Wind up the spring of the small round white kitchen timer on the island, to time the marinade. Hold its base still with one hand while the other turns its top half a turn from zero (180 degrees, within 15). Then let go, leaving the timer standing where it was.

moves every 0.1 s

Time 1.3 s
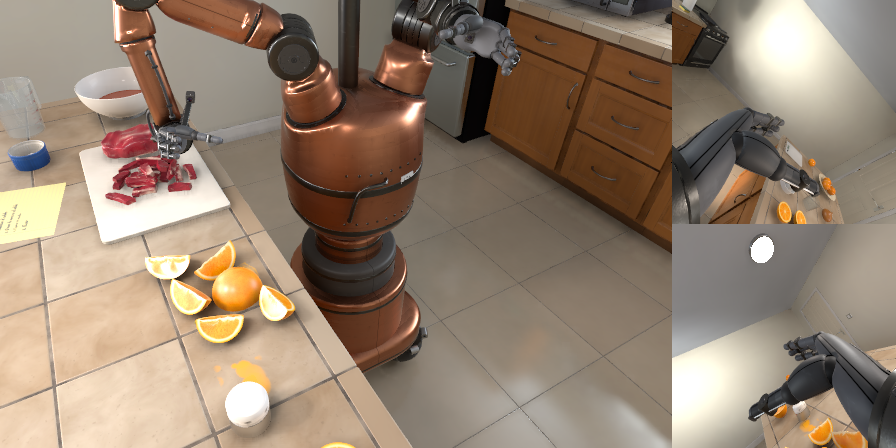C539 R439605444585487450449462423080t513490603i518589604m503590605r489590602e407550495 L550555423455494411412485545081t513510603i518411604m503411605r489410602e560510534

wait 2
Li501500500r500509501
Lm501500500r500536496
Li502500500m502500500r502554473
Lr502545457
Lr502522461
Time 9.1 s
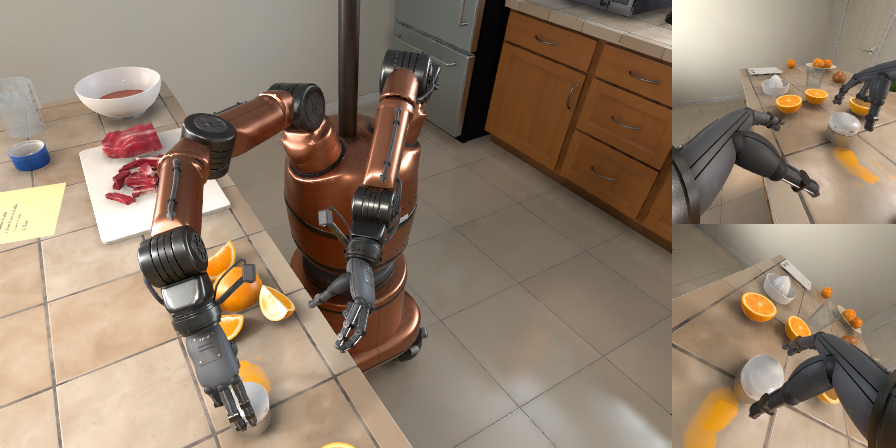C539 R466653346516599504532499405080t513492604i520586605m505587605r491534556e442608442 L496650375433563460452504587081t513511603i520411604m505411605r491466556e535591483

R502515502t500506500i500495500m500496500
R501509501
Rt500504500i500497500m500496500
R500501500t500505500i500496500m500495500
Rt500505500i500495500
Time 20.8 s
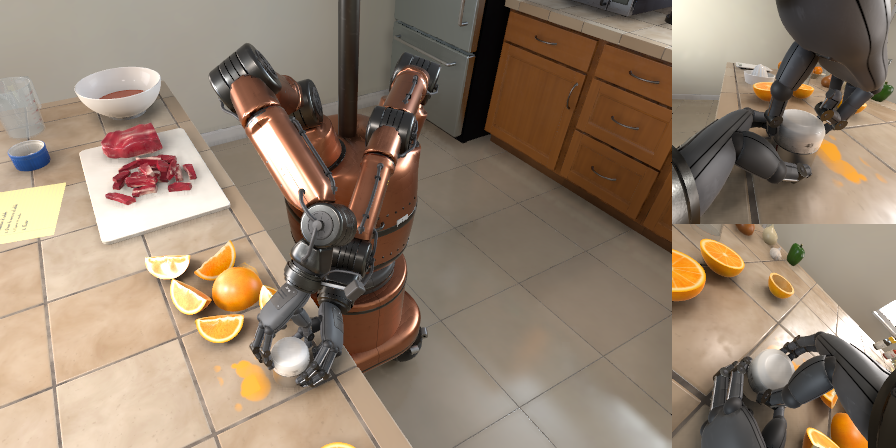C539 R480658367509598485414500450055t513505605i520573605m505572605r491536548e462579448 L483666368425549455452507587056t514493605i520424605m505425605r491464547e530620478

R501501501500514500500
R501501501500505500500
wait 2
Lt500484498i500508500m500509499
R500500500 Lt500495500i500502500m500503500
Lt500501500i500499500m500499500
Lt500503500i500497500m500497500
Lt500506500i500495500m500495500
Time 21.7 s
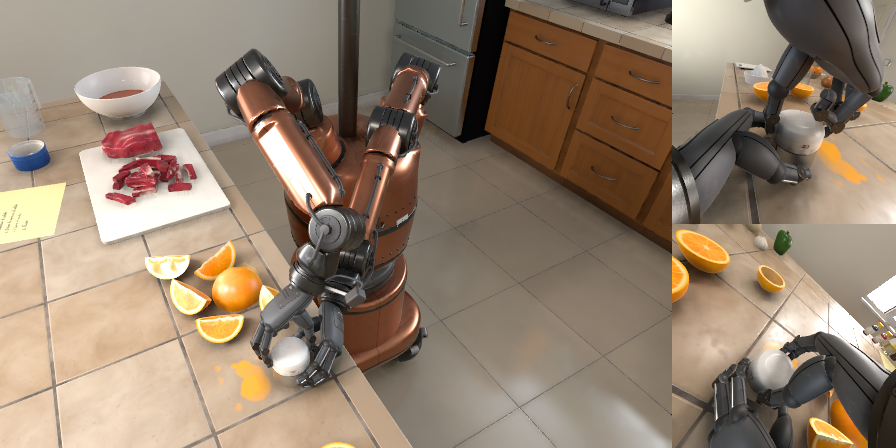C539 R481658367507598484408500461055t513505605i520573605m505572605r491536548e465581446 L483666368425548455452507587060t513495605i520422605m505423605r491464547e530620478

Lt500510500i500492500m500492500r500501504
Lt500507500i500495500m500494500r500502505
Li500501500m500498500r500502506
R500498500 L502499501t500508499i500496499m500493500r500501504
R499491498 L509497505502500499500r500500503
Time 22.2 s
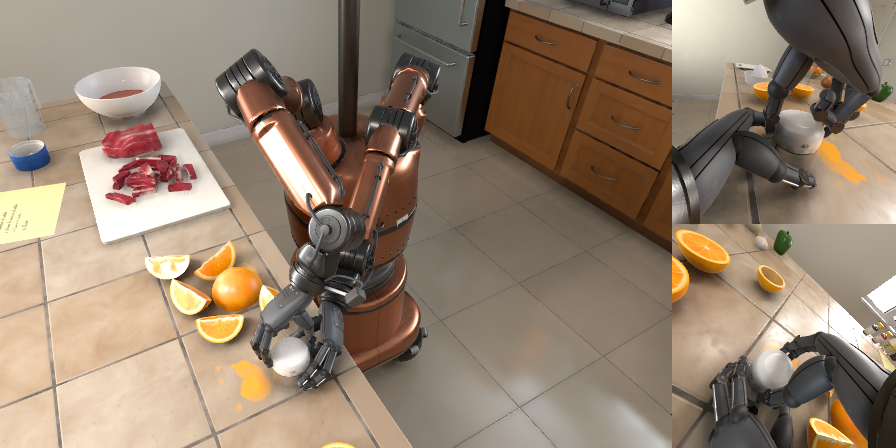C539 R481658367507598484408500461055t513505605i520573605m505572605r491536548e465581446 L483665368425548455452507587076t513504604i520416605m505416606r491466553e530619478

R496483494500501500500 L518494510503500497500t500506499
R489478484500503500500 L525489514504500496500
R481480473500504500500 L529486517505500496500
R476490464500505500500 L530484517505500496500
R475501462500505500500 L530483516505500495500
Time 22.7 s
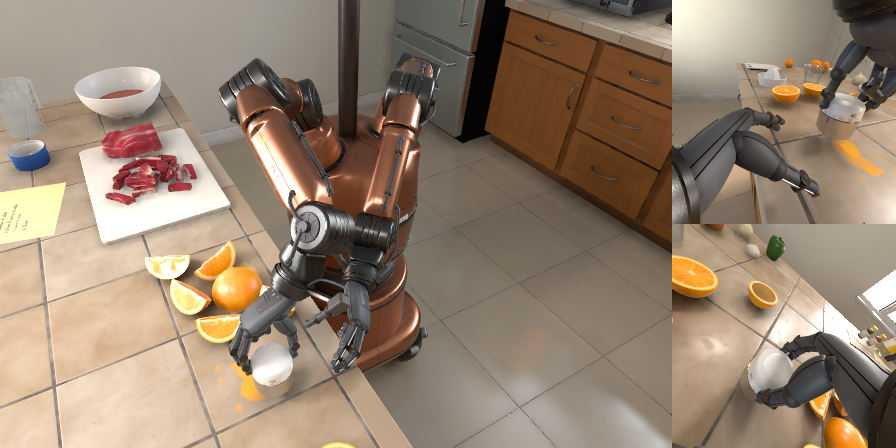C539 R473650356506599484406501467055t513505605i520573605m505572605r491536548e467586443 L496660375428556458452504588081t513511603i520411604m505410606r491466555e538599480

R479512470500505501500 L529481516505500495500
R486517481500504501500t500524497m501490499r500501499 L527479515505500496500
R493516491 L524479514504500497500
R497512496 L521481512503500497500
R499506499 L515486509502500497500
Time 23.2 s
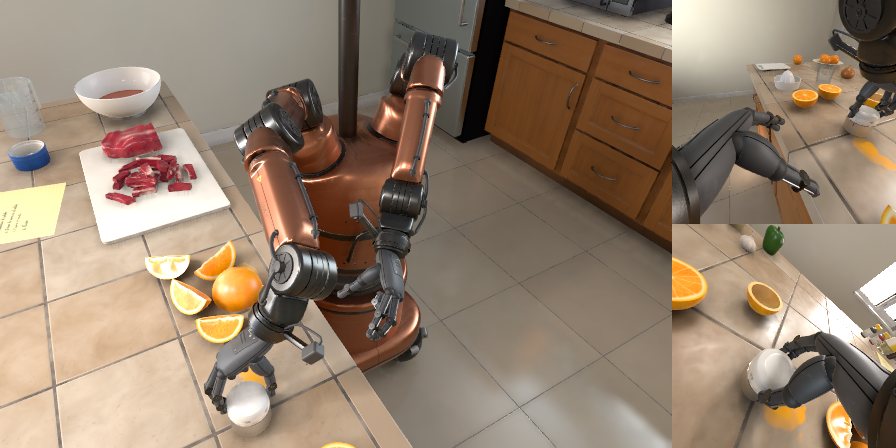C539 R466657347505599485404500472055t512505605i520574605m505573605r491536547e472601436 L510650382433564462452501588081t513510603i520411604m505410606r491466555e548583485

L509491505502500498500
L504495502
L501498501
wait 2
Rt502516499i499492500m500492499
Rt500505500i500498500m500498500
Rt500499500i500501500m500501500
Rt500497500i500503500m500503500
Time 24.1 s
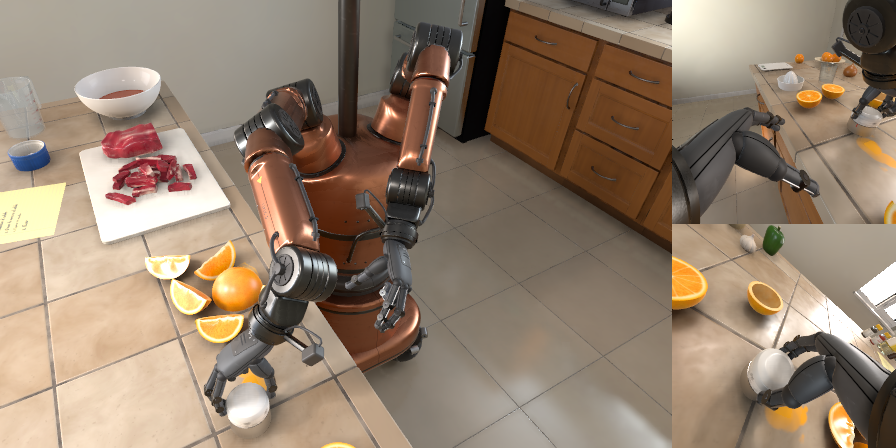C539 R466658347504599484404500472058t512504605i520575605m505574605r491537547e472601436 L512648384434566464452500588081t513510603i520411604m505410606r491466555e549580487

Rt500495500i500505500m500506500
Rt500492500i500509500m500509500r500499504
R500500500t500494500i500505500m500506500
Rr500499504
R500497501t501493499i499506499m500507500r500499504
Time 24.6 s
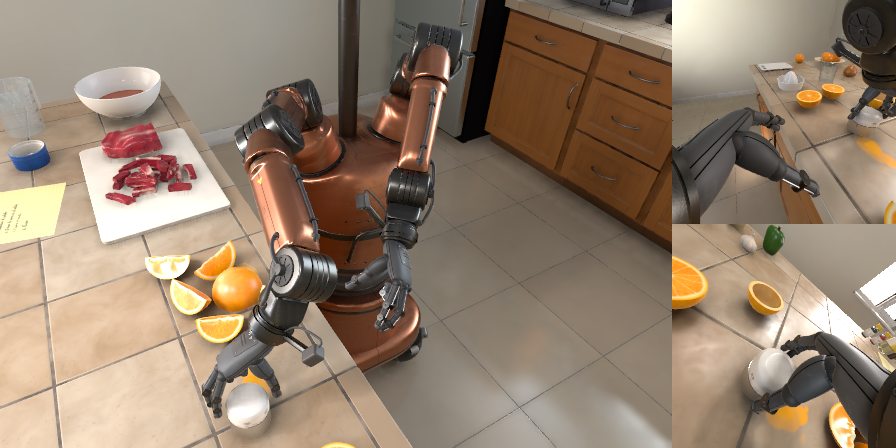C539 R466658346505599484404500472073t512496605i520582605m505582606r491535550e472601436 L512648384434566464452500588081t513510603i520411604m505410606r491466555e549581487

R499488502i499506499m500508500r500499504
R498478504499500500500i500505499r500499504
R496470509496500500500e485473511
R493466514493500500500i500501500e478463517
R489465518491500500500e476458523
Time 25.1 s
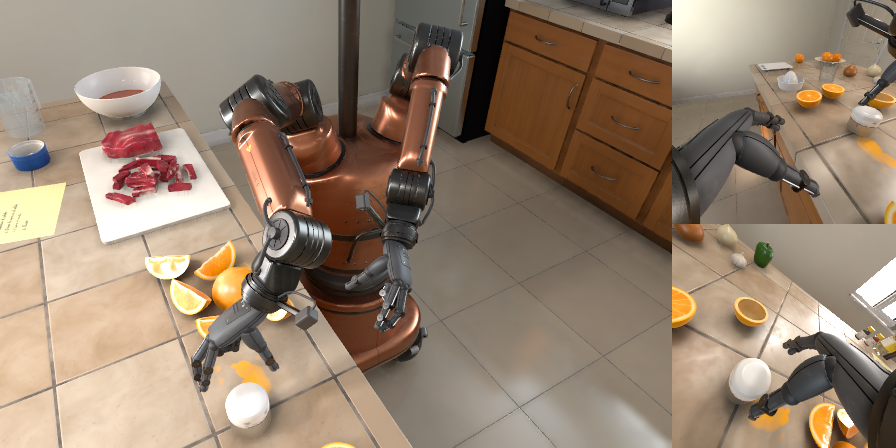C539 R464644350504597477404498472080t513490603i520589604m505590606r491534555e466590441 L512648384434566464452500588081t513510603i520411604m505410606r491466555e549581487

R487468521491501500500
R485472524492501501500
R484476526493500501500
R486481524494500500500
R489487518495500500500
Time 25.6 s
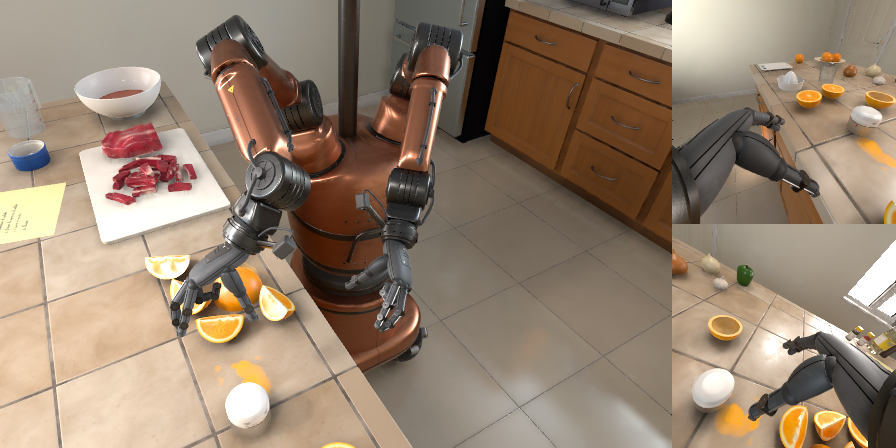C539 R457631363503593463404493473080t513490603i520589604m505590606r491534555e457570456 L512648384434566464452500588081t513510603i520411604m505410606r491466555e549581487

R494494509
hold
R500500500
hold
hold
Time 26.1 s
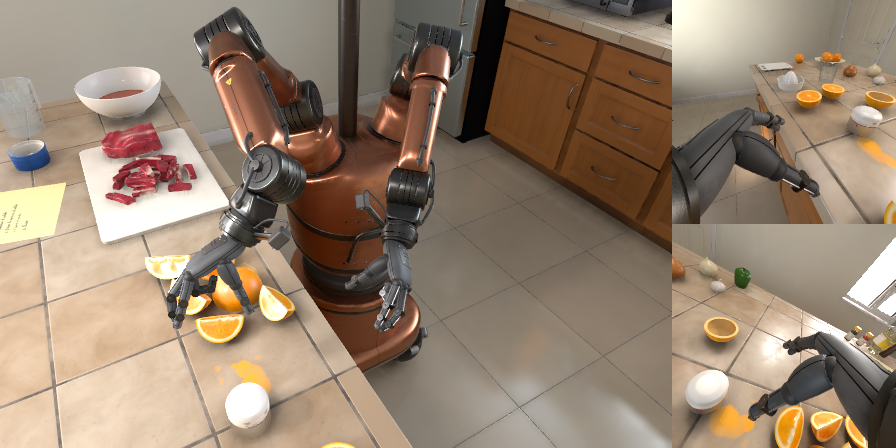C539 R456631364503593462404492473080t513490603i520589604m505590606r491534555e456568459 L512648384434566464452500588081t513510603i520411604m505410606r491466555e549581487

hold
hold
hold
hold
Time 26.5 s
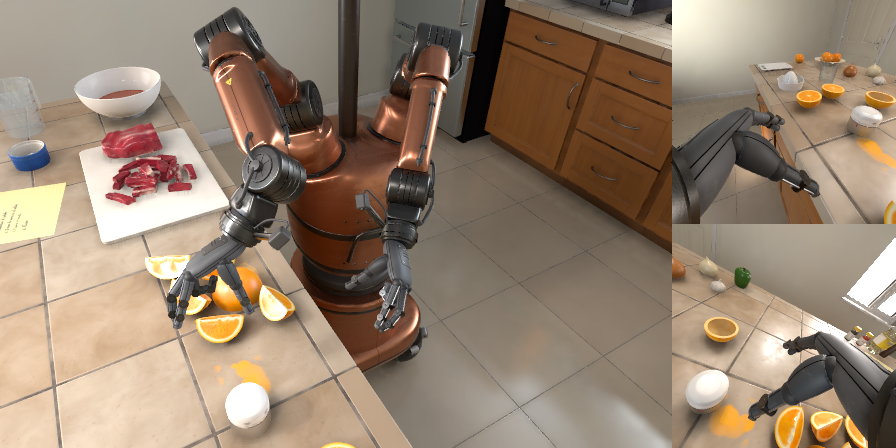C539 R456631364503593462404492473080t513490603i520589604m505590606r491534555e456568459 L512648384434566464452500588081t513510603i520411604m505410606r491466555e549581487

hold
hold
hold
hold
hold
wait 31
done
